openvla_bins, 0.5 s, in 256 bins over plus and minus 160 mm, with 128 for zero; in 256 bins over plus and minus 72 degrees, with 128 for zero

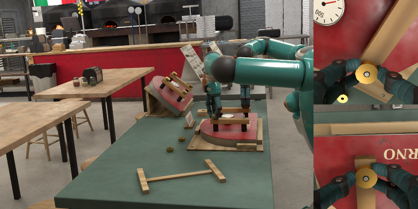R 412 -2 1712, 8 97 23, -24 24 -94, 18, tips 0 -19 145, 12 16 146, -12 16 146. L 247 43 1573, 8 97 22, 23 20 -95, 19, tips 0 22 145, 12 -14 146, -12 -15 146. Base. Camera 522, -8 -97 -22

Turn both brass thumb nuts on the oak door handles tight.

128 125 127 127 123 127 51 128 108 136 128 144 133 128 143 132 128 125 128 128 122 127 53 128 142 132 128 116 132 128 116 132 128 128 128
